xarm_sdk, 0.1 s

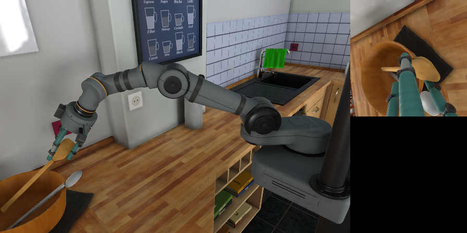R 674 566 234, 45 41 -79, 48 -86 -17, 63. Base. Camera -132 765 686, 65 -63 -42, -71 -71 -4
arm.set_servo_cartesian([674.1, 565.5, 233.8, -167.7, -36.0, 21.8])
arm.set_gripper_position(417)
base.move(0.0, 0.0, 0.0)

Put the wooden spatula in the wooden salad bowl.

arm.set_servo_cartesian([674.4, 573.6, 207.8, -167.9, -36.1, 21.7])
arm.set_gripper_position(161)
